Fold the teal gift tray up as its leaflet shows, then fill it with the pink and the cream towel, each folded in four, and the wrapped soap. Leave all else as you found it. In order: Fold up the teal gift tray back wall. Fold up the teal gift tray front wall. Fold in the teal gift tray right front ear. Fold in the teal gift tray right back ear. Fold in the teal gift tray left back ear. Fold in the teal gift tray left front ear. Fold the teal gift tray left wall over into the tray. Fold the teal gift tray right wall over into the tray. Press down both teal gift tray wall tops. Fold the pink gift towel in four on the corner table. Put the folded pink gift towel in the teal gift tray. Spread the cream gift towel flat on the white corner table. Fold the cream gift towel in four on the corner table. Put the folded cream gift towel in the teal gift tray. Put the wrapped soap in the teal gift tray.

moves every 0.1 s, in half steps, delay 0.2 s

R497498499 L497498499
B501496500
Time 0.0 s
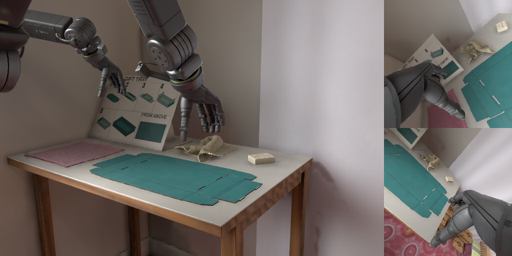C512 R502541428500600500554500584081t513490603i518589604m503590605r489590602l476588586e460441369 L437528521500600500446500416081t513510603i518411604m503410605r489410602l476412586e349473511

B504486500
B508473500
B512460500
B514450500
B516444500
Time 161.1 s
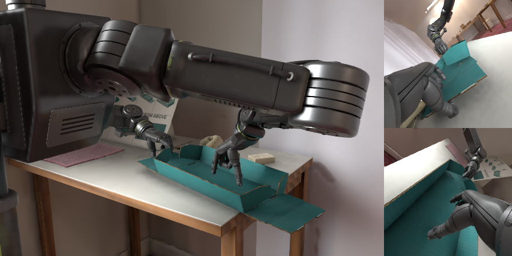C512 R522576460507600506432500573051t534502605i515594602m505536573r492532560l482533551e547517370 L476581510532591473431542559029t512489590i513432592m505463563r492466556l482467550e380536513

Rt485553468m500562482r496572496l486564505
Rt480527485i502505495r499538484l490542489
Rt489508497i501504495m501507492r500511492l498515490
Rt495503500r500506494l499506494
R499504498i500500499m500501499r500504495l500505495
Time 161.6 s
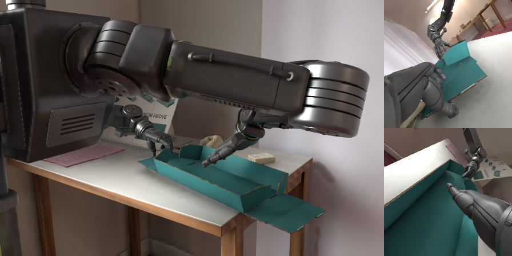C512 R522576460507600506432500573024t550585563i522617586m503627587r485616587l467598577e547517370 L476581510532591473431542559029t512489590i513432592m505463563r492466556l482467550e380536513

R499510498i500504495
R501520497t499501499
R500530496
R502540495
R502544495
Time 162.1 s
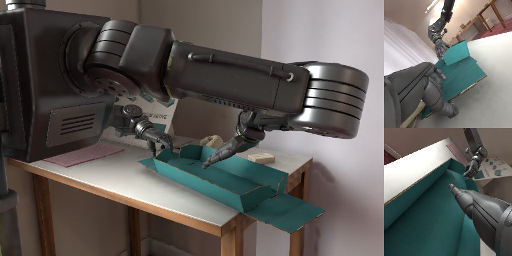C512 R522578459507600506432500573024t547587563i522618585m504629586r485621582l467603571e547518370 L476581510532591473431542559029t512489590i513432592m505463563r492466556l482467550e380536513

R502542495t501500500i500499500
R501538497
R500534496i501503496
R501530497 Lt501500500
R500528496
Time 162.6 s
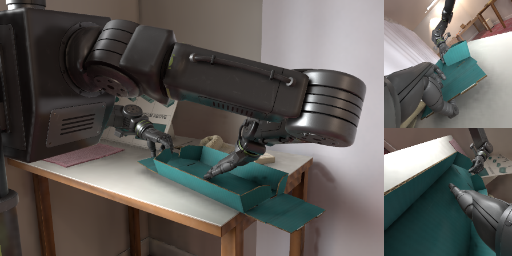C512 R523587459507600506432500573023t548587562i522616586m503629586r485621582l467603571e546521370 L476581510532591473431542559029t512489590i513432592m505463563r492466556l482467550e380536513

R498526496t499500500i501503496
R499520498i501502496
R499518498 L498498501
Ri501500498m501497504
Ri501498501m501496505
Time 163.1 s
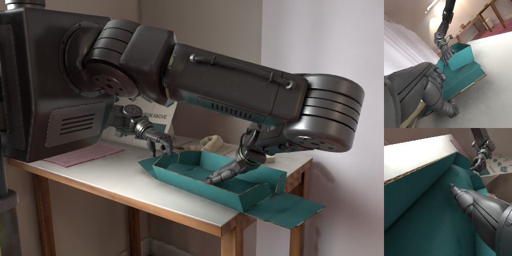C512 R523591458506600507432498574027t547587562i522621581m503632582r485621582l467603571e546522371 L476581510532591473431542559029t513489591i513432592m505463563r492466556l482467550e380536513

Ri502497501r500501500
Rm501495506
Ri502498500m501494507r500499501 Lt499500500
Ri502498500
Ri502498501m501492510
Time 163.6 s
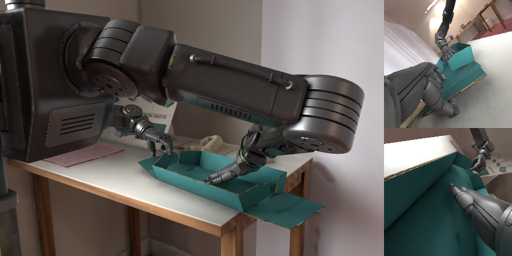C512 R523592458505600509432497574028t546587562i522622578m503633580r485623581l467603571e546523370 L476581510532591473431542559029t513489591i513432592m505463563r492466556l482467550e380536513

Ri501498502m501491510r500499502 L499494498e502492504
Ri501498503m501490511 L500488496500502500500e502488505
Ri501498504m501491510r500498502 L503478492501504502500t500499500
Rr500497503 L507470490503506503500t500499499
Ri501498504 L511464486505506507500
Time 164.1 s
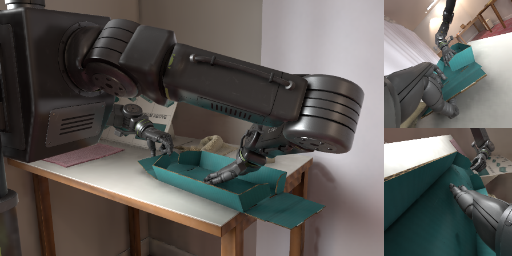C512 R523591459505599509432497574027t546587562i523621578m503632581r485622581l467603571e546523370 L476580509532591473431542559029t513490591i513432592m505463563r492466556l482467550e380535513

Rm501491510r500499501 L512464484508504508500t500499499
Rm501491511 L516466482509502509500
R499510498i500497503m501490511 L516470482511500510500
Ri500497504m501488513 L518472481512500512500
Rm502487514 L518476481512500512500
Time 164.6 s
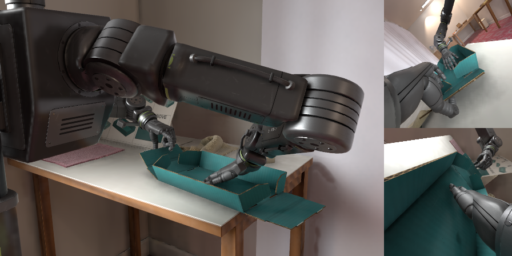C512 R523591459505599509432497574027t546587562i523622579m503632582r485622582l467603571e546523370 L478575507528593475431537562028t513489590i513432592m505463563r492466556l482467550e382531515

Ri500497504 L518478481510500513500
Ri500496505m502486514 L518480481509500511500
Rr500501500 L513484485509500509500
L510490489
Rm501486513
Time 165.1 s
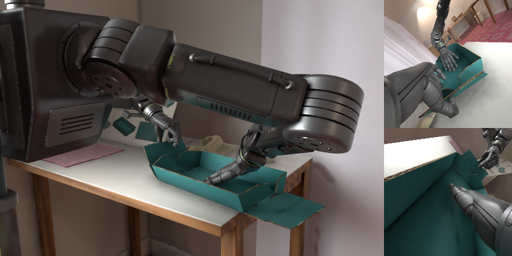C512 R523591459504599510432496574026t546587562i523621581m504631583r485621582l467603571e546523370 L482570504519597483428526565028t513489590i513432592m505463563r492466556l482467550e386525517

L503498497501500502500
Ri500496504m501486513
Rm501485514 Lt501500500
hold
hold
L502498499
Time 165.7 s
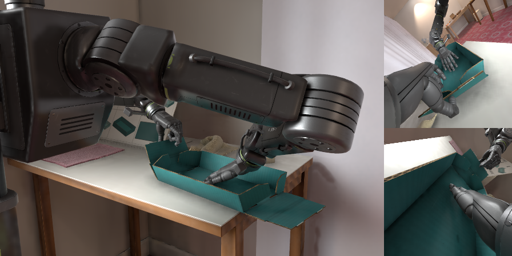C512 R523591459504599510432496573025t546587562i523620581m504630584r485622582l467603571e546523370 L483569503517597485428523565028t513489590i513432592m505463563r492466556l482467550e388524517

Rm502484515 L505496496501500502500
Ri499496505 L509492491503502503500
L513488485505502507500t499500500e524478505
L519484478508504508500
Ri500497504m502483515 L524484474509504509500t499500500
Ri500497503 L527484473509502509500
Ri500496505 L529486472509502511500
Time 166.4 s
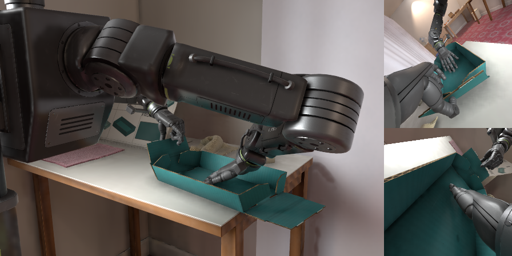C512 R523591459504599510432495573025t546587562i522620582m504630584r485622582l467603571e546523370 L485567501514598487428519567029t513489591i513432592m505463563r492466556l482467550e390521518

Ri499493507 L530488469511500510500
Ri500497502m502483515 L530492469511500510500
L530496469510500509500
Ri500498502 L532498468509500509500
Ri499497503 L530502469509500509500
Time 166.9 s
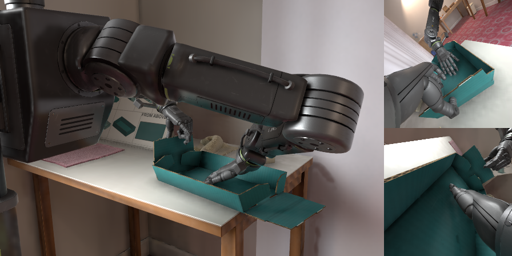C512 R523591459504599510432495573025t546587562i522620582m504629585r485622582l467603571e546523370 L490565495507600493428510569029t513490591i513432592m505463563r492466556l482467550e399516518

L530502469509500509500
Rm502482516 L528506470509500509500t499499500e545480489
Ri500498503 L525510472509500509500
L521512478508500508500
Ri500497503 L515512485507500506500t500498499
